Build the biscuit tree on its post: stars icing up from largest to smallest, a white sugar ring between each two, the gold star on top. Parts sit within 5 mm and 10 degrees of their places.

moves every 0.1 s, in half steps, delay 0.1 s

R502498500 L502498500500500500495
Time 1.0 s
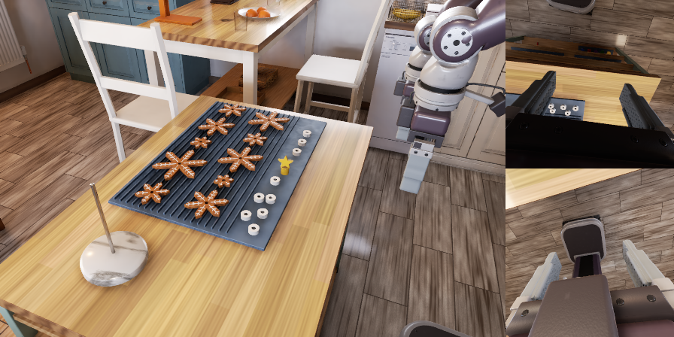C536 R597615455501600499543500590094e646509444 L571593380500600499457499410094e626502357

R516494493 L495504488498506500500
R537488482 L482512469496514498492
R562478467 L465522444494524494500
R585470457 L452532423490534491492
R597466451 L445538413488538491500
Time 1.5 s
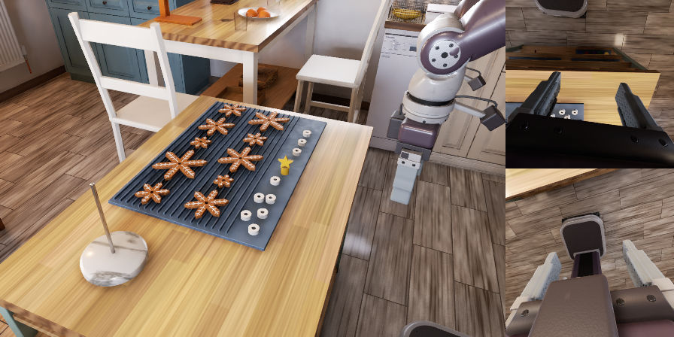C536 R608611449500600500543500590094e657505440 L564598370504600495443498418073e618504357

R599466449 L443540411488540493493
R587470455 L443540411488540493500
R570476466 L443538411488542493494
R545486478 L441538411486544493500
L439538409482544493495
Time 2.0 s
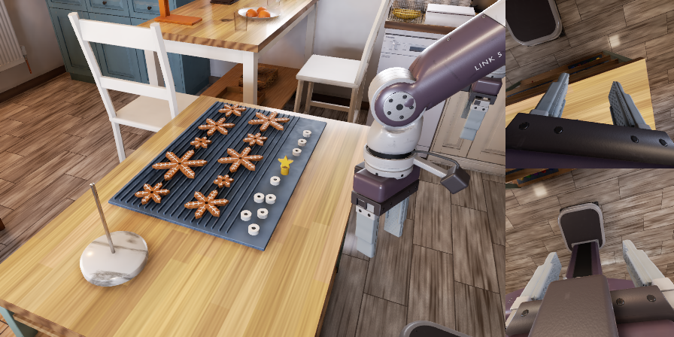C536 R627604439500600500543500590094e679501436 L549608347509598484417498444060e600512353

R504498498 L437540408480546495500
L437538408480548497492
L439536409478550499500
L439536409476552499489
L437536408472554500500
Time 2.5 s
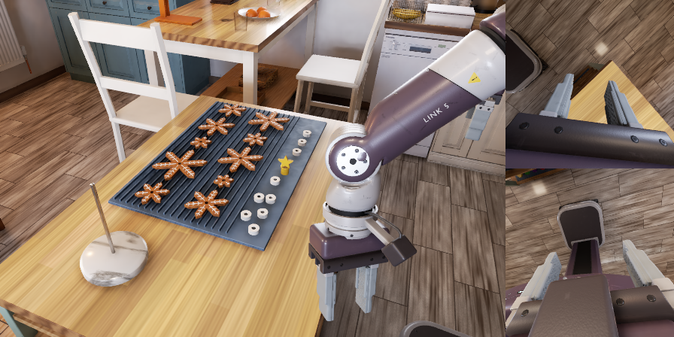C536 R628604439501600500543500590094e679501436 L532619323502594465401497485036e586523348

L435534408472556500497
L433532410470558502500
L433532410468560504500
L440528423472554504500
L453520441478542505500
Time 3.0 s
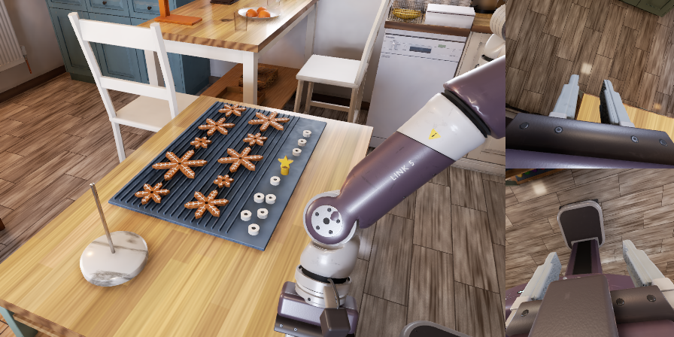C536 R627604439501600500543500590094e679501436 L515628301480583448406499535033e577534340

L472510464486526503500
L489502485492512502500
hold
L502496502500502502500
hold
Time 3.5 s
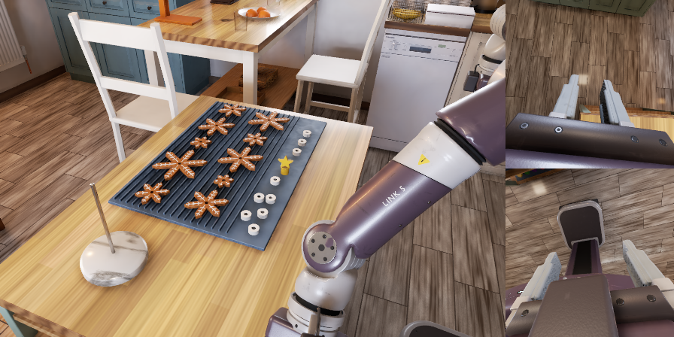C536 R627604439501600500543500590094e679501436 L511630296472579445411500546033e576536338

hold
hold
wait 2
R506496502 L504494502
hold
L504496502
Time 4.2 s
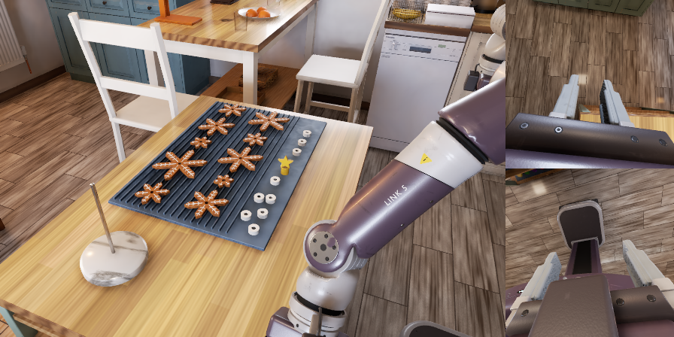C536 R628604439501600500543500590094e680501436 L511629296472579446411500546033e577536338

L504498502
R502500500
hold
B501501495
B502503488
B503506479
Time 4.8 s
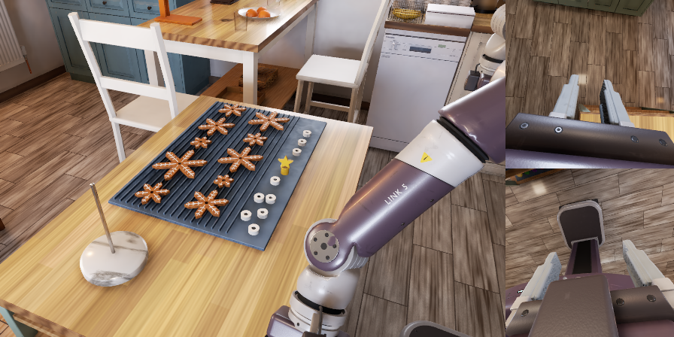C536 R628604439501600500544500590094e680501436 L510629298471579446412500547033e575536340

B505508471
B507509463
B508511455
B509513448
B510515441
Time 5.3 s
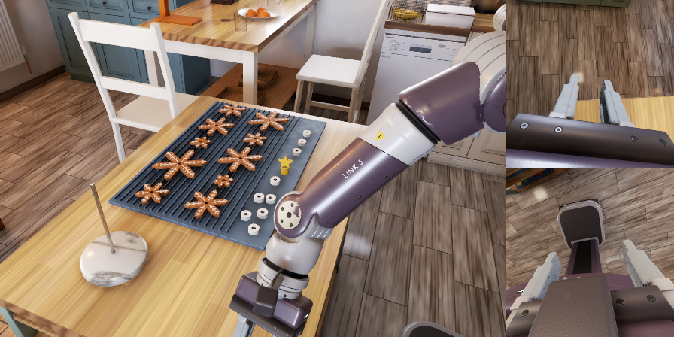C536 R630604442501600499555500584094e681501431 L495629317465579450418500558033e564536351

B511516435
B512517430
B514518425
B514520421
B515521418
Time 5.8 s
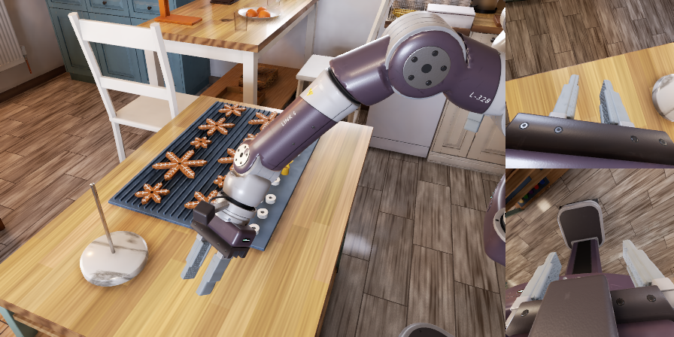C536 R635604446501600499574500567094e682501423 L473629358453579460435500576033e548536375

B515521416
B516521414
B516521414
B516521414
B515521415
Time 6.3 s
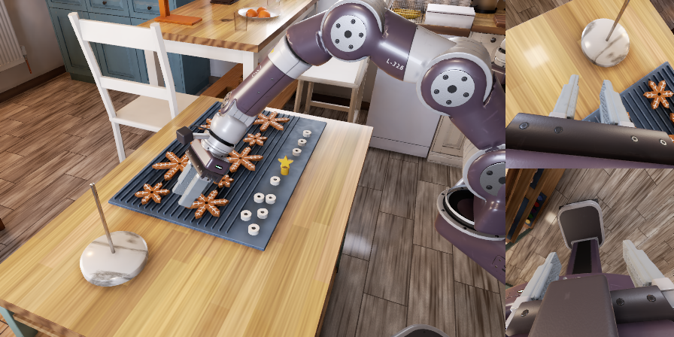C536 R643604450500600499591500542094e680501413 L462629415444579476461500592033e539536409

B515520417
B514520420
B514519423
B513518427
B512517432
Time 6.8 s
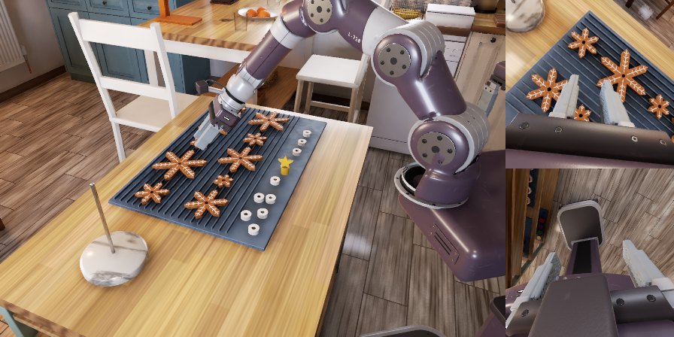C536 R650604451500600499599500514094e676501405 L467629470439579494490500599033e539536441

B511515438
B510514445
B509512452
B507510459
B505508466
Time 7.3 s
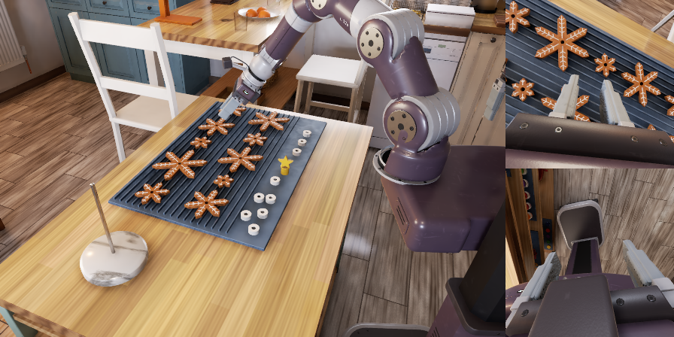C536 R656604450500600499600500493094e672501400 L481629507439579506510500599033e544536462

B504507474
B503505483
B501502492
hold
hold
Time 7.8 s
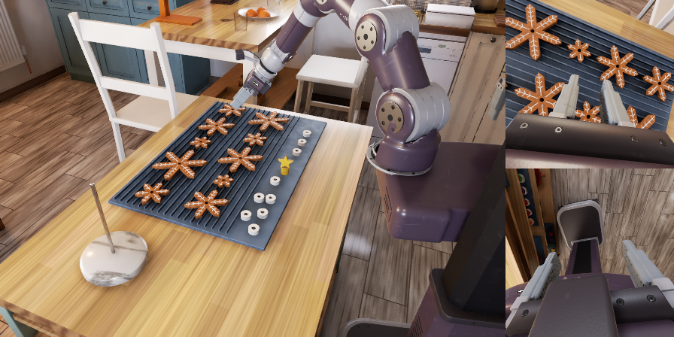C536 R658604450500600499599500486094e671501399 L487630518440579510517500599033e547536468

hold
hold
hold
hold
hold
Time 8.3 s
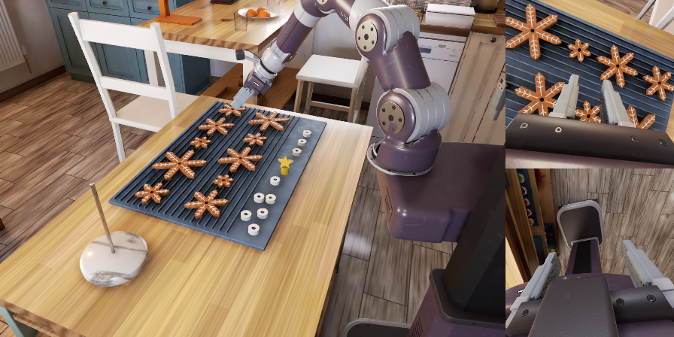C536 R658604449500600499599500486094e671501399 L487629518440579510517500599033e547536468

L487502479500496500500
L470508460500490500500
L451516439500484500500
L438520424500480500500
L432522418500478502500
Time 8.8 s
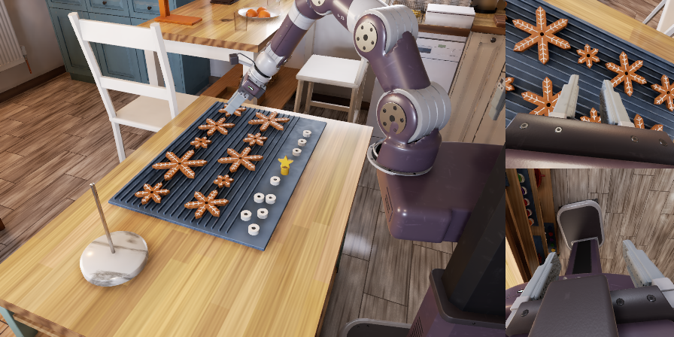C536 R658604449500600499599500486094e671501399 L479632509439579505509500600033e541537465

L432520418500478502500
L434520418500478502500
L436518420500478502500
L450516433500482500500
L463510452500488500500
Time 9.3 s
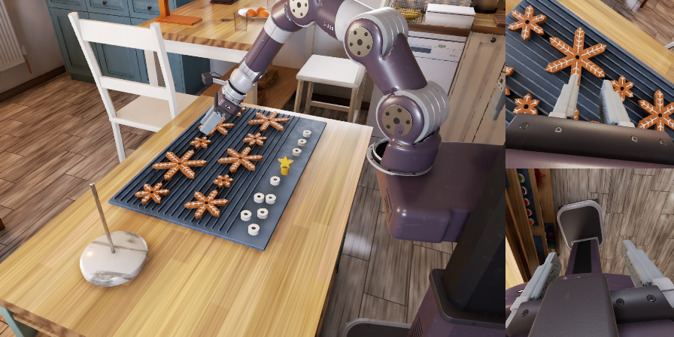C536 R658604449500600499599500486094e671501399 L461638488439579494489500599033e530542459

L481504475
L495500490500498502500
L502496498
hold
L502500500
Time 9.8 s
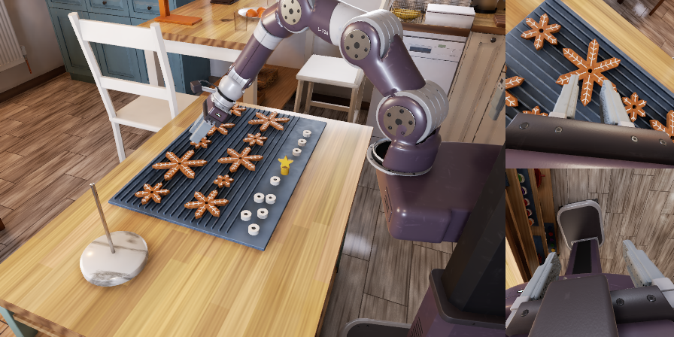C536 R658604449500600499599500486094e671501399 L458639484439579491486500599033e528543457

L496520500
L490544499
L486564501
L482574501
L484572501
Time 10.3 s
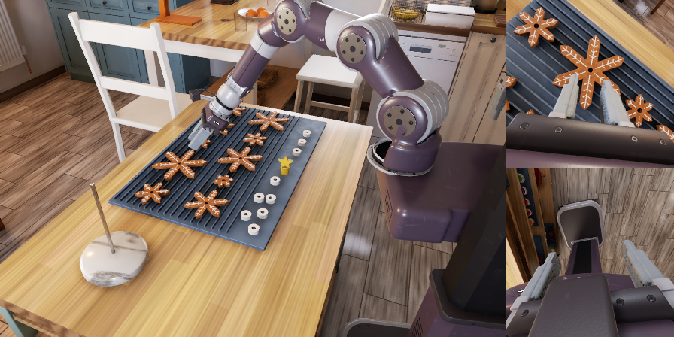C536 R658604449500600499599500486094e671501399 L455650484439579491486500599033e524554460

L488560499
L494542500
L498524498
L500510498
hold
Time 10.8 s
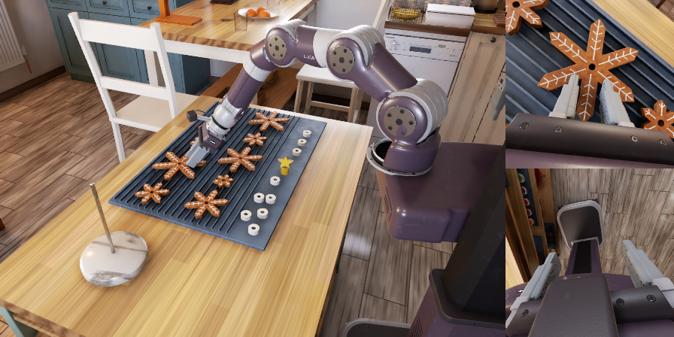C536 R658604449500600499599500486094e671501399 L453662484439579491486500599033e522563461

hold
L502498498500500500488
hold
hold
hold
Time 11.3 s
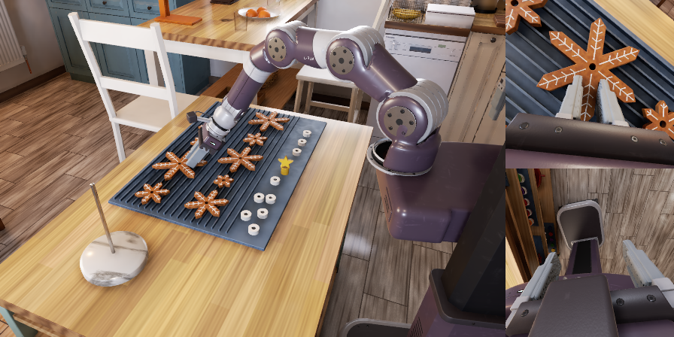C536 R658604449500600499599500486094e671501399 L453663484439579491486500599023e522563461

L502496498500500500496
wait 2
L500474498
L498446494
L491422477500496500500
L482414457500492500500
L475412441500488500500
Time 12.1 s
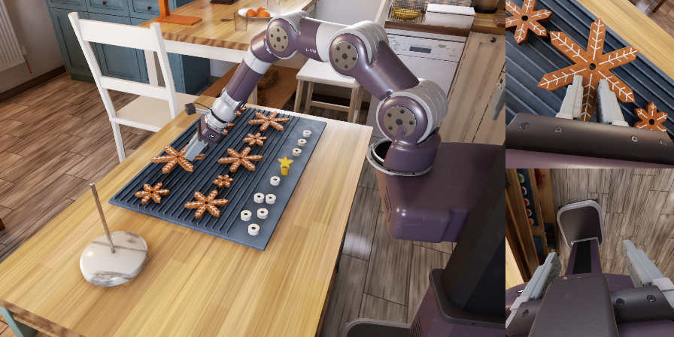C536 R658604449500600499599500486094e671501399 L451651482439579491484500599023e522552457

L472412430500486500500
L470412428500484500500
L470414428498484500500
L470414430498486500500
L470414430500486500500
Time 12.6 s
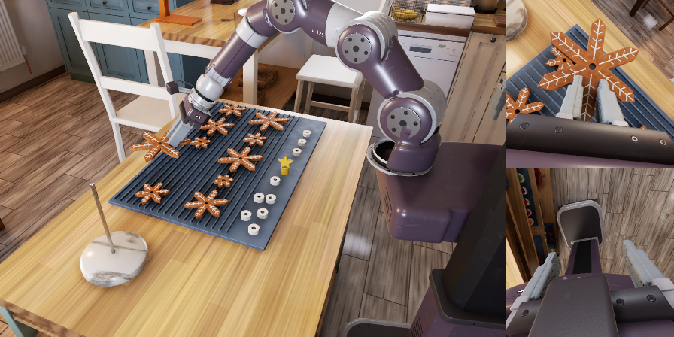C536 R658604449500600499599500486094e671501399 L443629465441579483472500596023e522537446

L470414428500484500500
L468418426500484500500
L466426420500486500500
L463436414498486502500
L461448410498486502500
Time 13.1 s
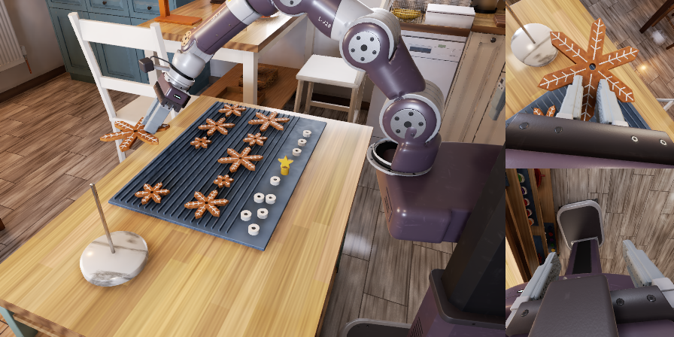C536 R658604449500600499599500486094e671501399 L435610445444579476460500592023e522528435

L459460406500484500500
L455474401500486500500
L457486402498488502500
L464494418498490502500
L475496441500492502500
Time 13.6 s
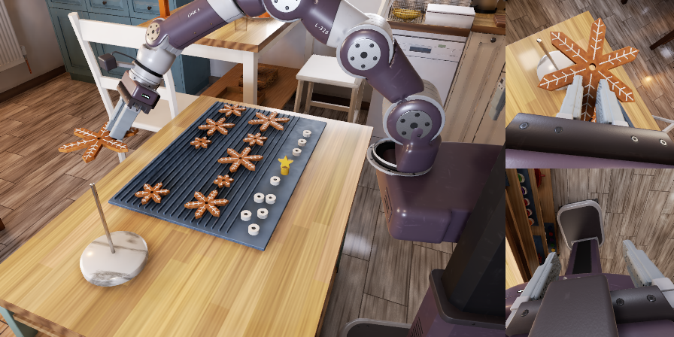C536 R658604449500600499599500486094e671501399 L423602421447579469450500586023e516531425

L488498469
hold
hold
hold
hold
